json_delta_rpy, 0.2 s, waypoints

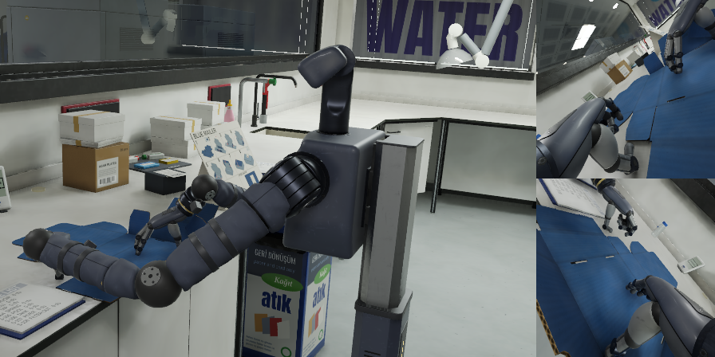R 510 23 16, 7 1 -100, 88 48 7, 96, tips 15 -14 122, 21 105 124, 5 106 127, -12 107 121, -28 101 104. L 660 234 19, 24 -41 -88, -45 76 -47, 28, tips 16 -17 106, 16 -77 107, 6 -44 74, -10 -40 66, -21 -39 60. Base. Camera -349 1374 622, 37 -90 -23, -92 -39 6

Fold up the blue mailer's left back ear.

{"right": {"position": {"x": -1.8, "y": -0.3, "z": -7.0}, "rotation": {"roll": -0.2, "pitch": -3.6, "yaw": 0.3}, "thumb": {"thumb_x": 0.8, "thumb_y": 2.7, "thumb_z": 0.9}, "middle": {"middle_x": 0.3, "middle_y": 0.4, "middle_z": -0.8}, "ring": {"ring_x": 0.0, "ring_y": -0.8, "ring_z": 0.4}, "little": {"little_x": -0.8, "little_y": 3.0, "little_z": -2.3}}, "left": {"position": {"x": 0.9, "y": -2.7, "z": -2.5}, "rotation": {"roll": 0.0, "pitch": 0.1, "yaw": 0.0}, "thumb": {"thumb_x": -0.1, "thumb_y": 0.4, "thumb_z": -0.2}, "index": {"index_x": -0.1, "index_y": 0.0, "index_z": -0.1}, "middle": {"middle_x": 0.0, "middle_y": 0.0, "middle_z": 0.1}, "little": {"little_x": 0.2, "little_y": 0.0, "little_z": 0.1}}, "base": {"forward": 0.1, "left": 0.0, "turn_left": 0.0}}
